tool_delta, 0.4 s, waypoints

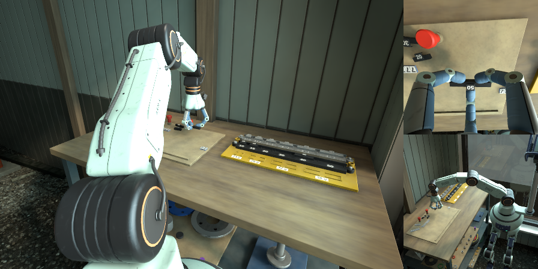R -34 360 901, 0 100 0, 47 0 -88, 22, tips 0 -19 132, 15 8 132, -18 10 132. Base. Camera 414, 0 40 92, 100 0 0

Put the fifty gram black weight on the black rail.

R549574491500500438485t500501500i497500499m503498498
